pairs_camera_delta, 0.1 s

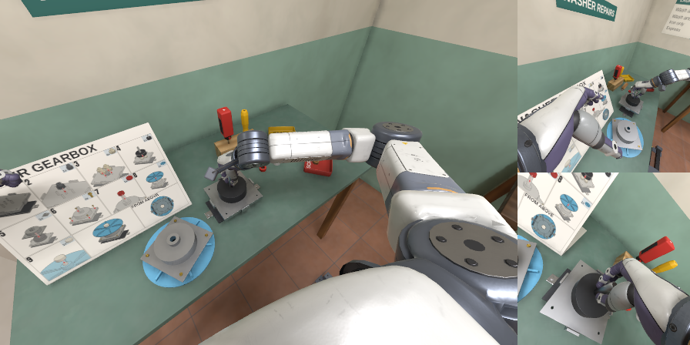R -89 27 626, 0 67 74, -62 -58 52, 7, tips 14 36 124, 24 58 126, 6 59 125, -10 43 56, -22 41 51. L -448 55 314, 74 43 52, -3 79 -62, 96, tips 15 12 123, 21 -106 124, 4 -106 125, -13 -107 122, -28 -104 102. Base. Head -28 48. Camera 599, 0 -67 -74

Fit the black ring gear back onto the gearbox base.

R: position x=+0 y=+4 z=+4 grip=-7 thumb thumb_x=+1 thumb_y=+13 thumb_z=-5 index index_x=-2 index_y=-7 index_z=-2 middle middle_x=-1 middle_y=-5 middle_z=-2 ring ring_x=+0 ring_y=+0 ring_z=+0 little little_x=+1 little_y=-1 little_z=+1 | L: position x=+0 y=+0 z=+0 thumb thumb_x=+0 thumb_y=+0 thumb_z=+0 | base forward=+0 left=+0 turn_left=+0.0 | head pan=+0.1 tilt=+0.0
